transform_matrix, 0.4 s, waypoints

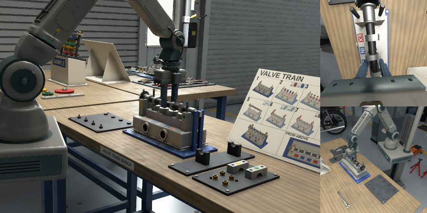R 554 156 959, 0 1 -100, 95 32 0, 34. Base. Camera 50 -1123 1244, 34 92 -21, 94 -34 4
matrix: -0.322 0.947 -0.003 0.554 0.947 0.322 0.008 0.156 0.009 0.000 -1.000 0.959; gripper: 0.034
base: 0.000 0.000 0.000

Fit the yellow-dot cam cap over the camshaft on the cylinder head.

matrix: -0.322 0.947 -0.004 0.555 0.947 0.322 0.008 0.150 0.009 -0.001 -1.000 1.009
